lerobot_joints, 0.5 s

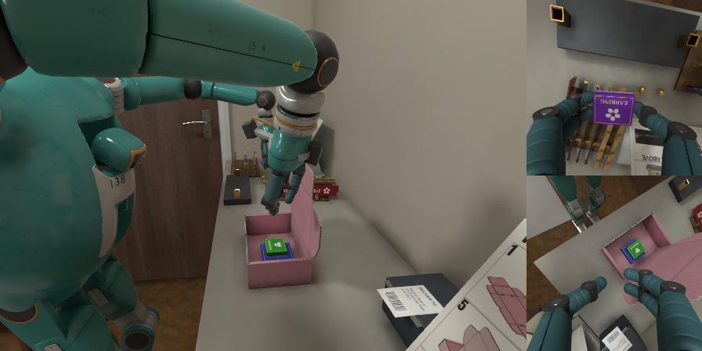R joints 100 69 -89 87 125 -77 -26, 491 -217 224, -11 34 -93, 53 81 23, 23, tips 0 -19 144, 12 21 146, -12 21 146. L joints 82 70 -78 78 96 -80 -59, 526 377 119, -1 1 -100, -11 99 1, 50, tips 0 33 145, 12 -34 147, -12 -34 146. Torso joints 482. Base. Camera 430 -646 425, 8 94 -33, 100 -9 -2
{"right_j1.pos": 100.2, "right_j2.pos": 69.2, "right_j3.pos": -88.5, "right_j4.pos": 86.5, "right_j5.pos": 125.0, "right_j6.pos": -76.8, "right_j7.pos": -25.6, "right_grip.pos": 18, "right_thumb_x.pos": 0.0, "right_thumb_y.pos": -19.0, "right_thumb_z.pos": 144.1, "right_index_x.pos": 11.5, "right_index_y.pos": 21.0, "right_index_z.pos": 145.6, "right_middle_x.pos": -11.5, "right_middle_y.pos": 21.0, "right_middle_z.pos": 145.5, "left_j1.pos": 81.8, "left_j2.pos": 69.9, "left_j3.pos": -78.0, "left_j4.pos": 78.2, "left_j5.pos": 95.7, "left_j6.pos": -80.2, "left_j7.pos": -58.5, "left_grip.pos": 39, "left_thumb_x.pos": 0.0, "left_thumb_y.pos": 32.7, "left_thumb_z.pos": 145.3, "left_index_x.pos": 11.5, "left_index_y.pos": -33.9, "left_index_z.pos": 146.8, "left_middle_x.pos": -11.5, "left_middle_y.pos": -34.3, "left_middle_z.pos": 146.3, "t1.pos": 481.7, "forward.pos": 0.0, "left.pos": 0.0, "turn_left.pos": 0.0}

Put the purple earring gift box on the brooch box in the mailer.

{"right_j1.pos": 99.4, "right_j2.pos": 73.9, "right_j3.pos": -87.9, "right_j4.pos": 85.8, "right_j5.pos": 135.2, "right_j6.pos": -73.3, "right_j7.pos": -14.9, "right_grip.pos": 24, "right_thumb_x.pos": 0.0, "right_thumb_y.pos": -24.0, "right_thumb_z.pos": 145.1, "right_index_x.pos": 11.5, "right_index_y.pos": 23.0, "right_index_z.pos": 146.6, "right_middle_x.pos": -11.5, "right_middle_y.pos": 23.0, "right_middle_z.pos": 146.5, "left_j1.pos": 85.7, "left_j2.pos": 61.5, "left_j3.pos": -78.7, "left_j4.pos": 89.0, "left_j5.pos": 93.5, "left_j6.pos": -81.0, "left_j7.pos": -41.4, "left_grip.pos": 28, "left_thumb_x.pos": 0.0, "left_thumb_y.pos": 22.2, "left_thumb_z.pos": 143.1, "left_index_x.pos": 11.5, "left_index_y.pos": -24.0, "left_index_z.pos": 145.4, "left_middle_x.pos": -11.5, "left_middle_y.pos": -25.5, "left_middle_z.pos": 145.1, "t1.pos": 480.9, "forward.pos": 0.1, "left.pos": 0.0, "turn_left.pos": 0.0}
